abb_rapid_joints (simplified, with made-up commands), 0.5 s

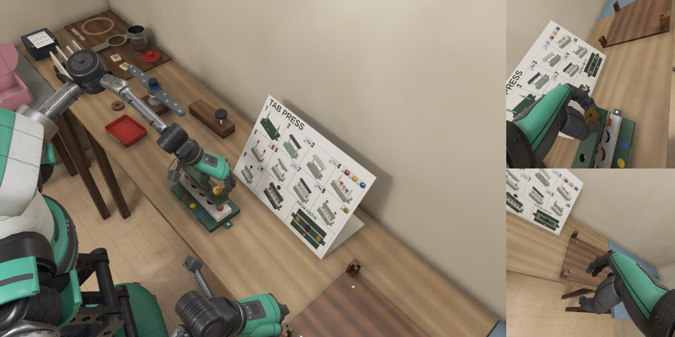R joints 122 94 -88 115 86 -80 22, 440 -411 258, 0 0 -100, 100 -1 0, 50, tips 15 14 124, 24 79 126, 7 79 126, -10 40 66, -21 39 59. L joints 116 35 -106 108 75 -56 53, 514 11 142, 0 1 -100, -88 47 1, 20, tips 16 -29 124, 24 -63 125, 6 -65 126, -10 -40 58, -21 -40 53. Torso joints 247. Base. Camera 313 -658 1064, 27 58 -77, 91 -42 0
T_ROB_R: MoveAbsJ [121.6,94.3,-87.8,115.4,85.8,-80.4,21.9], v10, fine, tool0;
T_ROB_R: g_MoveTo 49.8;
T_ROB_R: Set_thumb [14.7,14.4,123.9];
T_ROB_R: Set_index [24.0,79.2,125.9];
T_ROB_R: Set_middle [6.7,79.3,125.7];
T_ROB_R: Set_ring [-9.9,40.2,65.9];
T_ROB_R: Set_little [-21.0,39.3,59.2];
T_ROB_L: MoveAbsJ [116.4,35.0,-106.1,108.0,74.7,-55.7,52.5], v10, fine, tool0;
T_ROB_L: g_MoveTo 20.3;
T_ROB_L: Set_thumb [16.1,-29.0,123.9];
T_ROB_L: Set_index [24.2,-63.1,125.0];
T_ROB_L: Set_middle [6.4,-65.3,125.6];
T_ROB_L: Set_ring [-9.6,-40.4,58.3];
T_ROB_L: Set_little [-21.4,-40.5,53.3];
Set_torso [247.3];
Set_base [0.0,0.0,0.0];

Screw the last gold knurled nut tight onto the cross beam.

T_ROB_R: MoveAbsJ [121.8,94.2,-87.6,115.3,85.9,-80.7,21.9], v10, fine, tool0;
T_ROB_R: g_MoveTo 49.9;
T_ROB_R: Set_thumb [14.5,14.5,123.9];
T_ROB_R: Set_index [24.0,79.3,125.9];
T_ROB_R: Set_ring [-10.0,40.1,65.9];
T_ROB_R: Set_little [-21.1,39.3,59.0];
T_ROB_L: MoveAbsJ [99.3,35.7,-87.5,90.4,109.4,-61.2,-30.1], v150, fine, tool0;
T_ROB_L: g_MoveTo 5.3;
T_ROB_L: Set_thumb [14.8,-43.8,119.9];
T_ROB_L: Set_index [22.8,-55.4,122.7];
T_ROB_L: Set_middle [5.7,-54.7,121.7];
T_ROB_L: Set_ring [-10.5,-42.0,56.1];
T_ROB_L: Set_little [-21.5,-41.8,51.3];
Set_torso [245.8];
Set_base [-0.1,0.2,0.0];
